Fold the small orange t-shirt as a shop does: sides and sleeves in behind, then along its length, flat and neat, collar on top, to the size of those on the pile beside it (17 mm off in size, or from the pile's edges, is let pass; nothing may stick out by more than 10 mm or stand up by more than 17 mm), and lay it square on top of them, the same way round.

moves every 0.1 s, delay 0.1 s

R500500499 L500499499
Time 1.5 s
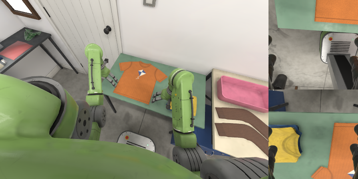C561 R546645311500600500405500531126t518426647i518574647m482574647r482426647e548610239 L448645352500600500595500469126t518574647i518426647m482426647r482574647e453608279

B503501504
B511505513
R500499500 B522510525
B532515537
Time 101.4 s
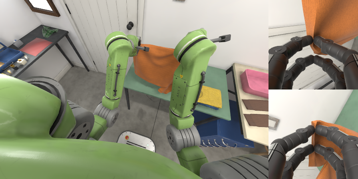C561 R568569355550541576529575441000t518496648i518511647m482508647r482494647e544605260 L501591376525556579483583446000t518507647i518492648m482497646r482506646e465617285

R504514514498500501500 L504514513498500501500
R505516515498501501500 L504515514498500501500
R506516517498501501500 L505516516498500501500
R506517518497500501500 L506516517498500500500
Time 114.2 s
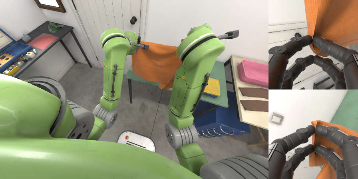C561 R566562350549538579531577444000t518496647i518511647m482508647r482495647e542604262 L499583371526553581483585450000t518507646i518491648m482497646r482506646e464614282

hold
hold
hold
hold
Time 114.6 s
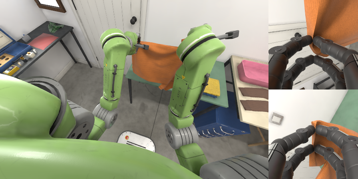C561 R566562349549537579531577444000t518496647i518511647m482508647r482495647e543605262 L499583371526553581483585450000t518507646i518491648m482497646r482506646e464614283

hold
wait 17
R500500499 L500500499
R500504499 L500504499
R500509499499501500500e500506500 L500509499499500500500
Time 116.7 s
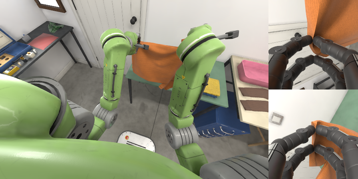C561 R566562350549537579531577444000t518496647i518511647m482508647r482495647e543605261 L499583371526553581483585450000t518507646i518491648m482497646r482506646e464615282

R500513498 L500512499
R500516499498501501500 L500515499499500501500
R500518499498501501500 L500518499498500501500
R500521499498501501500 L500520499
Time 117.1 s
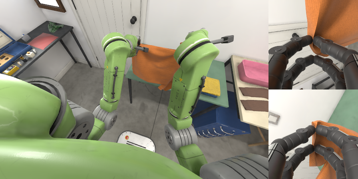C561 R566568350550540577529576442000t518497647i518511647m482508647r482495647e543608260 L499589371526554580483584448000t518507646i518491648m482497646r482506646e463617280

R500523499498502501500 L500523499498500500500
R501524500498502500500 L500524499497500501500
R500526500497501500500 L499525500497500501500
R500527500497502501500 L500526500498500501500
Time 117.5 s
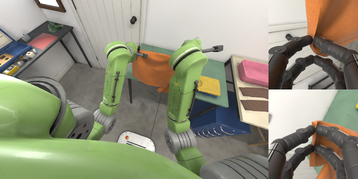C561 R566578350551543575528574439000t518497647i518511647m482508647r482495647e543613256 L499599371525558578482582445000t518507646i518491648m482497646r482506646e461621276

R501528500497502501500 L500527500498500501500
R501528499497502501500 L500528500497500501500
R500528499497502501500 L500528499497500500500
R500527499498502501500 L500527499497499500500
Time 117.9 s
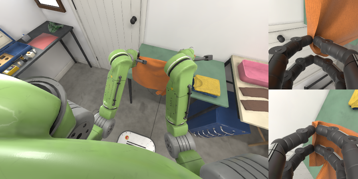C561 R567591350552547571525572435000t518497647i518511647m482508647r482495647e544618252 L500611372524561575481579442000t518507646i518492648m482497646r482506646e459624272

R500526499498501501500 L500525500498499501500
R500525500497501501500 L500525500498500501500
R501523500497502501500 L500523499498500501500
R501522500 L500520499498500501500
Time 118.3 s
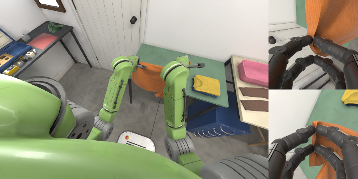C561 R567603351553550568522570432000t518497647i518511647m482508647r482495647e545621249 L499623372523564573480577439000t518507646i518492648m482497646r482506646e457627269

R500519499498501500500 L500519499498500500500
R500517499498501500500 L500516499498500500500
R500514499 L500514499
R500511499499501501500 L500510500
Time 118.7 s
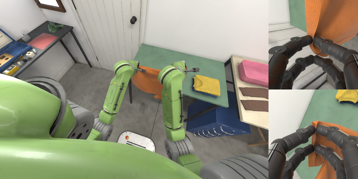C561 R567611351554552566521568429000t518497647i518512647m482508647r482495647e545623247 L500631372523567571480575436000t518507646i518492648m482497646r482506646e457628267

R500505499 L500506499
R500501499
hold
hold
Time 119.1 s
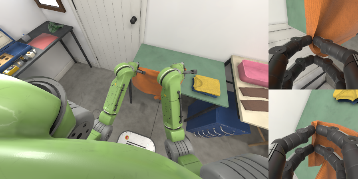C561 R567614351554553565520567429000t518497647i518512647m482508647r482495647e545624247 L500634372523567571480575436000t518507646i518492648m482497646r482506646e456629266

hold
hold
L500498499
hold
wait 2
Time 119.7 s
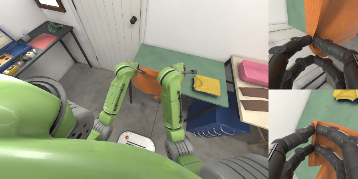C561 R567613351554553565520567429000t518497647i518512647m482508647r482495647e545624247 L500633372523567571480575436000t518507646i518492648m482497646r482506646e456629267

hold
hold
hold
R501504503500499500500e501497498 L500504502499500500500e500494500
R502508507499498500500 L501508504e501495500
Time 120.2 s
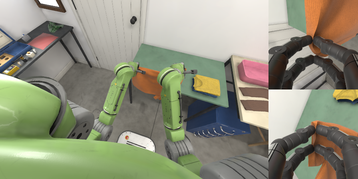C561 R567615352554553565520567429000t518497647i518512647m482508647r482495647e545624247 L500635373523567571480574436000t518507646i518492648m482497646r482506646e456629267

R503511509499498501500e501498501 L502511506e501501503
R504513511499498501500e501503505 L503514508e501503503
R505514513499497501500e501502504 L503514509500500501500e503503506
R505516514499496501500 L503516509
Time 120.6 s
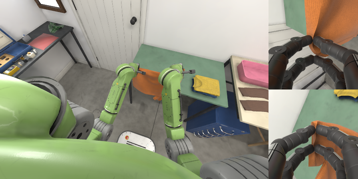C561 R569621357551555566522566428000t518497647i518512647m482508647r482495647e546624249 L501641376522568570479573435000t518507646i518492648m482497646r482506646e457629268

R506518515498496501500 L504517510499500500500
R506519517498496501500 L504518511
R506520518498496502500 L504519512
R506521519498496502500 L504520512499500500500
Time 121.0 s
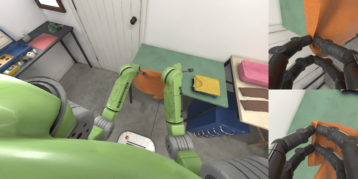C561 R571630365546558567524564427000t518497647i518512647m482508647r482495647e547625253 L503649382522569569479573434000t518507646i518492648m482497646r482506646e459631272

R507522519498496502500 L504519512
R507522519498495502500 L503519511
R506521518498495503500 L503518511499500501500
R506521518498495504500 L504518511
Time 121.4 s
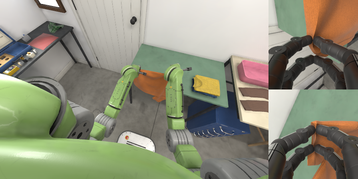C561 R574640374540563567527562426000t518497647i518512647m482508647r482495647e548625258 L504658387521570568479571433000t518507646i518492648m482497646r482506646e460631276

R506521518498495504500 L504517510498500500500
R507521518498495504500 L503516509
R506519516498495504500 L502515509499500501500
R505518515498495504500 L502514508498500501500
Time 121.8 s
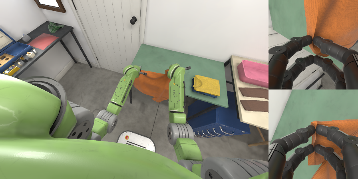C561 R577650382531567567528561426000t518497647i518512647m482508647r482495647e551625264 L506666392521572566478569431000t518507646i518492648m482497646r482506646e462632280

R505517514498495504500 L503512507
R505516513498496504500 L502511506499500500500
R504513511498497503500 L502509505
R503511509499497502500 L502507505499500500500
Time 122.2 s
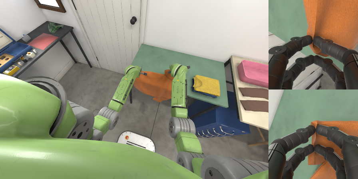C561 R579657388523571566529560426000t518497647i518512647m482508647r482495647e553623270 L507671395520573565478568430000t518507646i518492648m482497646r482506646e463631283

R503510507499497502500 L501506504
R503507506499498502500 L501505503499501501500
R501504503
R500500500 L500500499500500500500
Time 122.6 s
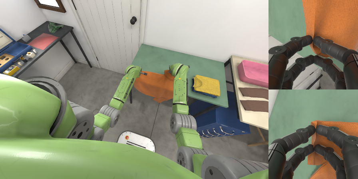C561 R580661391520572566530560426000t518497647i518512647m482508647r482495647e555622273 L507674396520575563477566429000t518507646i518492648m482497646r482506646e464631286

R499499498500499500500
L500498499
R500499499
hold
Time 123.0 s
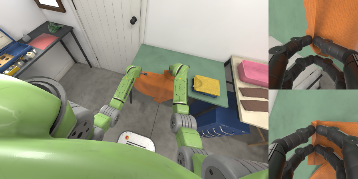C561 R580661391519573566530560426000t518497647i518512647m482508647r482495647e555622273 L507674397520574564477567429000t518507646i518492648m482497646r482506646e464631286

hold
hold
B503500500
B509500500
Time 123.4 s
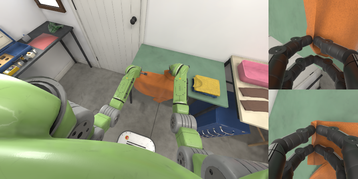C561 R580661391519573566530560426000t518497647i518512647m482508647r482495647e555622274 L507674397520574564477567429000t518507646i518492648m482497646r482506646e464631286

B517500500
B525500500
B532500500
B538500500
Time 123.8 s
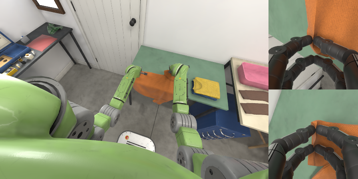C561 R580661391519572566530560426000t518497647i518512647m482508647r482495647e555622275 L508674397520574564477567429000t518507646i518492648m482497646r482506646e465631287

B544500500
B547500500
B550500500
B552500500
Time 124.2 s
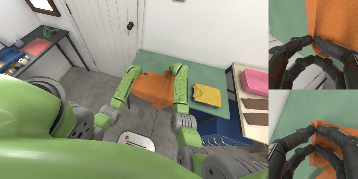C561 R580661391519573566530560426000t518497647i518512647m482508647r482495647e555622273 L507674397520575563477567429000t518507646i518492648m482497646r482506646e464631286

B554500500
B554500500
B554500500
B551500500
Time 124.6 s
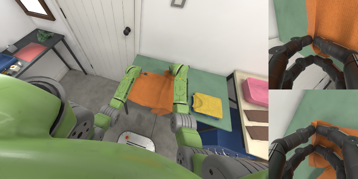C561 R580661391519573566530560426000t518497647i518512647m482508647r482495647e555622273 L507674397520575563477567429000t518507646i518492648m482497646r482506646e464631285

B547500500
B543500500
B538500500
B532500500
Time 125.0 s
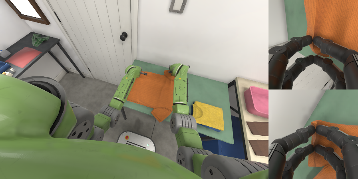C561 R580661390519573566530560426000t518497647i518512647m482508647r482494647e555622272 L507674396520575563477567429000t518507646i518492648m482497646r482506646e464631285

B525500500
B518500500
B511500500
hold
